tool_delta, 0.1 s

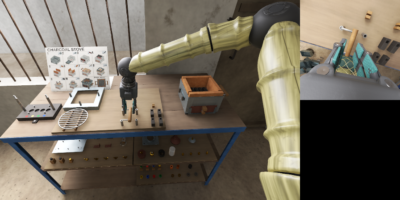R -108 514 557, -7 100 0, 100 7 6, 31. Base. Head -9 39. Camera 618, 0 64 77, 100 0 0

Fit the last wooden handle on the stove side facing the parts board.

R501500504 E501500
